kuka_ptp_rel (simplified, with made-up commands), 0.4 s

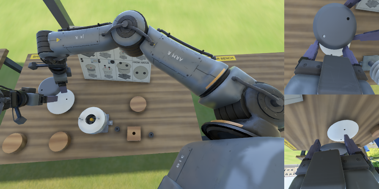R joints 95 8 -116 48 -49 23 -95, 711 -51 116, 25 32 -91, -84 55 -3, 80. L joints 96 5 -121 44 -46 30 81, 716 49 117, 22 -34 -92, -89 -46 -4, 80. Torso joints 374. Camera 194 -48 682, 22 -32 -92, -82 -58 0

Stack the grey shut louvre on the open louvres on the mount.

R: PTP_REL {A1 4.73, A2 10.51, A3 7.43, A4 25.43, A5 -6.11, A6 -13.99, A7 15.67}
R: GRIP(79.9)
L: PTP_REL {A1 6.28, A2 9.49, A3 4.41, A4 19.14, A5 -3.47, A6 -3.77, A7 -2.24}
L: GRIP(79.6)
